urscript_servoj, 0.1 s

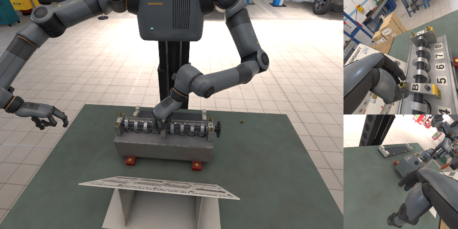R joints 40 72 -66 49 -52 88 44, 474 -460 185, 1 0 -100, -34 94 0, 72, tips 17 2 124, 28 91 125, 6 91 125, -13 40 67. L joints 21 36 -37 108 -133 63 172, 448 -1 196, 0 0 -100, -58 81 0, 19, tips 17 -29 124, 25 -64 125, 6 -64 125, -13 -40 66. Torso joints 830. Base. Camera 912 87 704, -72 -8 -69, -9 100 -2
servoj([0.6950, 1.2569, -1.1437, 0.8537, -0.9005, 1.5347, 0.7620]) # right
rq_move(63) # right
set_thumb([0.017, 0.002, 0.124]) # right
set_index([0.028, 0.091, 0.125]) # right
set_middle([0.006, 0.091, 0.125]) # right
set_ring([-0.013, 0.040, 0.067]) # right
servoj([0.3715, 0.6295, -0.6448, 1.8871, -2.3220, 1.1048, 3.0022]) # left
rq_move(206) # left
set_thumb([0.017, -0.029, 0.124]) # left
set_index([0.025, -0.064, 0.125]) # left
set_middle([0.006, -0.064, 0.125]) # left
set_ring([-0.013, -0.040, 0.066]) # left
set_torso([0.830])
set_base([0.000, 0.000, 0.0000])

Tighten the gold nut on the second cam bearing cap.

rq_move(64) # right
set_thumb([0.017, 0.003, 0.124]) # right
set_ring([-0.013, 0.040, 0.066]) # right
servoj([0.3613, 0.6172, -0.6326, 1.8849, -2.3223, 1.1136, 2.9804]) # left
rq_move(231) # left
set_thumb([0.017, -0.034, 0.124]) # left
set_index([0.025, -0.059, 0.125]) # left
set_middle([0.006, -0.059, 0.125]) # left
set_ring([-0.013, -0.040, 0.067]) # left
set_base([0.000, 0.000, -0.0002])
